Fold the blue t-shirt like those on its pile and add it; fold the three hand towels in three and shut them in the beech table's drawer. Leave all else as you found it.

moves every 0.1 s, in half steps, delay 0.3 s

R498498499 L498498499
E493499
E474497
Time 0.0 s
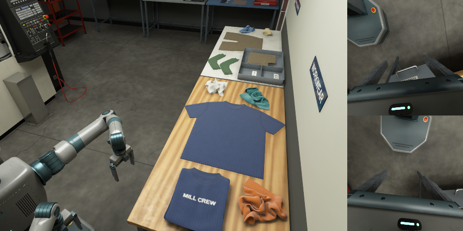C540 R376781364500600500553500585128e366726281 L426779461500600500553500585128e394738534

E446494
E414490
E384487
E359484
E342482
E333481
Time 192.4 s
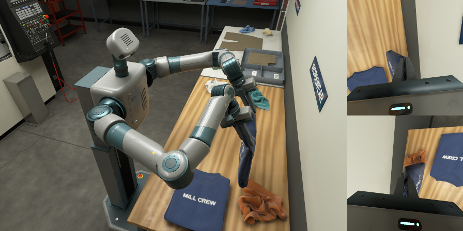C540 R581680420550585483419553527009e501650366 L599680474550585484581448473008e567649565

hold
hold
hold
hold
hold
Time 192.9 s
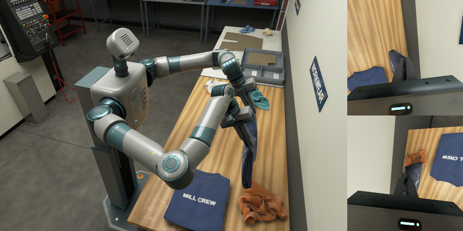C540 R581680420550585483420553527009e501650365 L599680474550585484581448473008e567649565

hold
R496498499500498500500 L494498500500498500500
R494498496501496502500 L490498497
R490498491501494502500 L481498494499494503500e501492489
R488496485501492504500 L473496490501492504500e500478481
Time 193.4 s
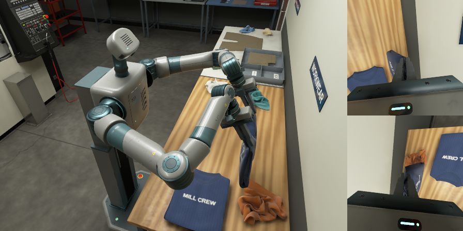C540 R581680420550585483419553527009e501650365 L599680474550585484581448473008e567649565

R485496480502488506500 L464496487502488506500e498464477
R481496475503486508500 L456496483503486508500e497452472
R479498469503482509500 L447496480501484510500e494446464
R478496467503482509500 L441496476501482510500e492442458
R478496467502480512500 L438496475502480512500e491442455
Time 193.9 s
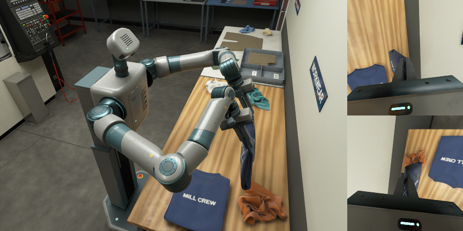C540 R580680417549586487417551523008e499651363 L595680472549586487583449477008e567645563

R478496467502480512500 L438496475502480512500e492456448
R478498467502480512500 L438498475502478512500e491458448
R478498467502480512500 L438498475502480512500e488458447
R481496469499480511500 L440498472500480513500e486458448
R481496469499478511500 L440496472500480513500e485458450
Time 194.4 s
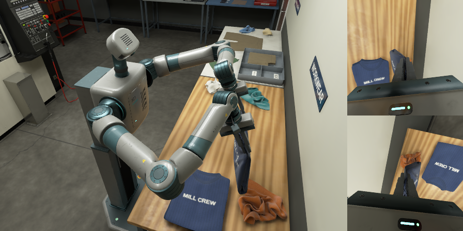C540 R575680409542590495410543510008e492651356 L582680466543590495590457490008e565632552

R481496470499478511500 L438496473500478513500e482458449
R481496470500478513500 L438498473500478513500e484466448
R482498472498480511500 L439496470498478511500
R482496472498478511500 L438498468498478511500
R483498474498478511500 L440498468498478511500
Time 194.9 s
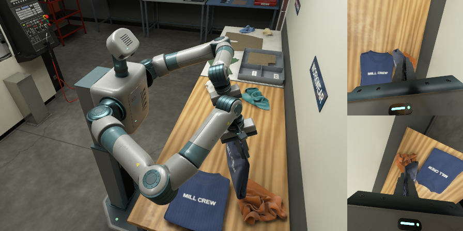C540 R572680403536593501407536498008e488651353 L571680460536593501593464502008e563624544

R483496474498478511500 L440498468498478513500
R483496474498478511500 L440498468498478513500
R483496476498478511500 L440498466498478511500
R483498476498478511500e492484496 L440498466498478511500
R483498476496478512500e490474497 L439498464496478512500
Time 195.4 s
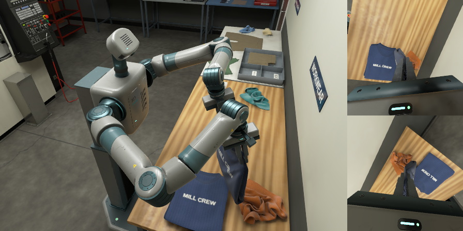C540 R569680396527596505406528482008e486651351 L558680453527596505594472518008e560620533

R485496476495478510500e493476498 L439498464496478512500
R484496478495478510500e499480503 L439498464495478510500
R485496480495476510500e499480503 L441498463495478510500
R485498480495476510500e496476501 L442498461495476510500
R485496480495476510500e499478503 L442498461493476511500
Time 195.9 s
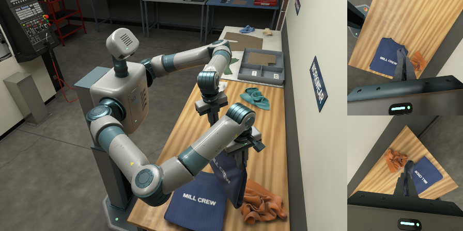C540 R566680391518598507408520467008e484647350 L546680445518598507592480533008e557620523

R485498480495478510500e499474504 L443498458493476511500
R485500480493476511500e500472506 L443500458493476511500
R485500482493476509500e500472506 L443500456493476511500
R485500482493476509500e500474506 L444502456493476509500
R483500482493476509500e500474506 L444502456493476509500
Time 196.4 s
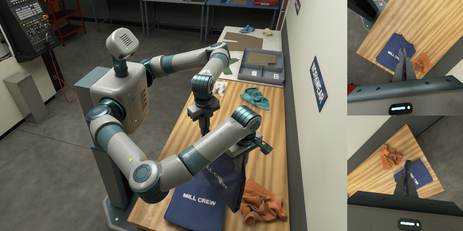C540 R563680386510599506414512451008e482642350 L534680436510599506586488549008e554620513

R484502484493476509500e502482506 L446504453493476509500
R484502484493476509500e502486506 L446504453493476509500
R485504486493476509500e502486506 L445506451493476509500
R484506484493474509500e500480506 L447506451491474510500
R483506487492474507500e499484504 L447506451491474510500
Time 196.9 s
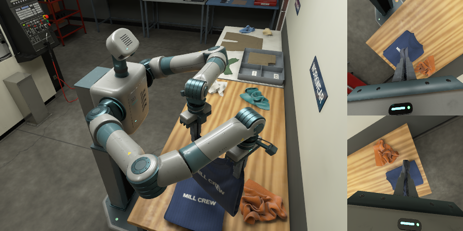C540 R560681381502600502423503436008e481637351 L523680426503600503577496564008e550620505

R483506487490474508500e501490504 L447506451490474508500
R482506489490474508500e499486504 L448508448490476508500
R482506489490474508500e498480505 L450508447489474506500
R482508489491474505500e494482502 L451510445489474506500
R482508489489474506500e496494499 L451508445489474506500
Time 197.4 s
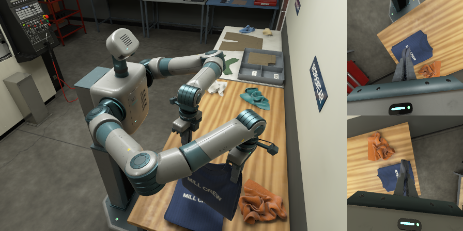C540 R557683377497600496436495423008e481633351 L512682415497600497563505577008e546621496

R482508489489474506500e495500498 L451508445489474506500
R480510490489474506500 L453510444489474506500
R480510492491474505500e493494498 L458510447489474506500
R480508492491476505500e492482501 L461508450489476504500
R483504495492480503500 L466506457491480503500
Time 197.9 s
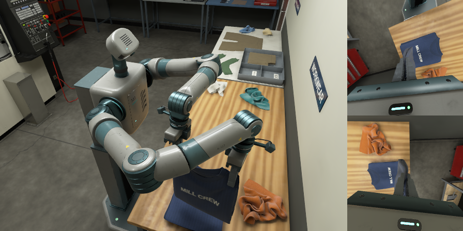C540 R553685375494599488453487413008e479630351 L502685402494599489547513587007e541622488

R486502496492484503500 L472504467492484503500
R489502499494488502500 L479502477494488502500
R494500500496492501500 L488502485494492502500
hold
R497498503 L497498499
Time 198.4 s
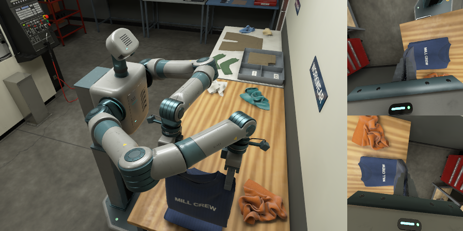C540 R550687373493598481467480408008e477628351 L495687392493598482533519592007e535623482

hold
hold
hold
hold
hold
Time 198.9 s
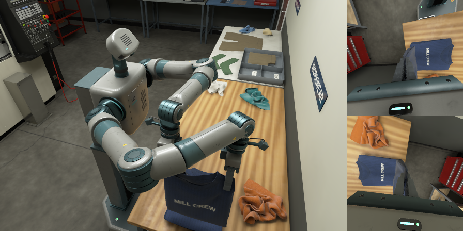C540 R549687372493598480469479407008e476628351 L494687391493598480531521593007e535624481

hold
R500496506 L500498506
hold
hold
hold
hold
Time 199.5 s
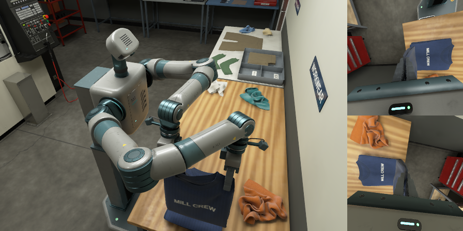C540 R549687372493598480469479407008e476628351 L494687391493598480531521593007e535624481

hold
hold
hold
hold
R496500501 L496498501
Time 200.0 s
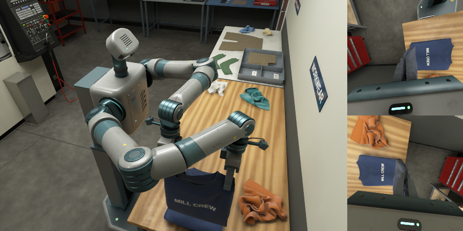C540 R549687373493598480469479407008e477628351 L494687391493598480531521593007e535624481

R495502498 L496502499
R491508493498498501500 L491508493497498499500
R490514489496498501500 L488514489e492506488
R487520486 L485520486496500499500e491510486
R486524484496500501500 L486524484496500501500
R484528484496500501500 L486528484494500502500
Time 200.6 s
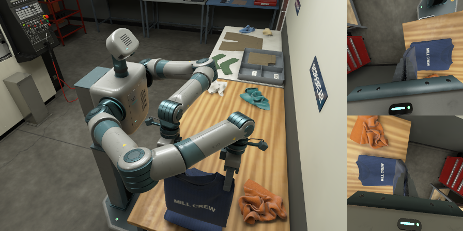C540 R549688372493598480469479407008e476628350 L494688390493598480531521593007e535624481

R487530486494500502500 L488530485
R490530489 L490530489494500502500
R493530492496500501500 L491530493
R494530494496500501500 L492532494496500501500
R494532496496500501500e501512497 L494534496496500501500
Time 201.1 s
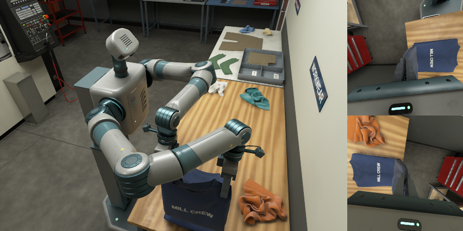C540 R546694368492597478470476408008e474631348 L491693386493597477530524592007e533627478

R494532496496500501500 L495532498
R495528498 L495528498496500501500
R496520501 L496522501
R496512501497500499500 L497514503
R499506503 L499506503
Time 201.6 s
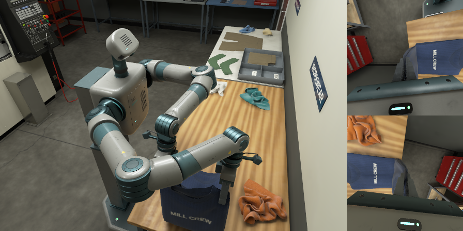C540 R545701366491596475470474408008e474634347 L490701384492597475530526592007e534632477

hold
hold
hold
hold
hold
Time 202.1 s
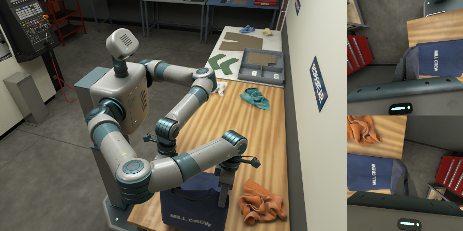C540 R545704365492596474470473409008e474635347 L489704384491596474530527592007e535634477

hold
R498496507 L498498507497500499500
R499496511498500501500 L499498511496500499500
R502498518496500501500 L504498518494500500500
R507498527494500502500 L507498527494500502500
R511500537492500503500 L511500537494500502500e531498534
R513502544492500503500 L511502543493500505500
R513504549491500503500 L514504548491500503500
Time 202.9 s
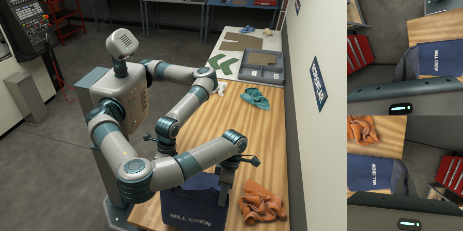C540 R546704367491596473470471409008e476635348 L490704386492596472530529591007e537633479

R514506552491500503500 L514506552491500503500
R514508552491500503500 L515510554491500503500
R514512552491500503500 L514514552491500505500
R513518549491498503500e549502538 L513520550493500505500
R514524546491498503500e547504539 L512524547492500503500
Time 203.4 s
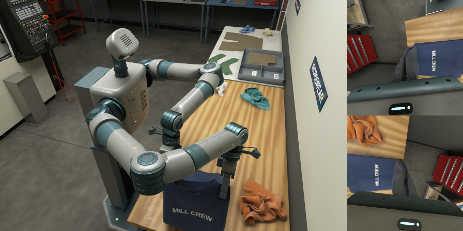C540 R548706376489594467470466411008e483635353 L493705394490594467530535589007e544633487

R513530544492500503500 L514530546492500503500
R511534545492500503500 L511534545492500503500
R511538545492500503500 L513538544492500503500e533532548
R513538544492500503500 L511538545492500503500e532528548
R513538544492500503500 L511538543492500503500
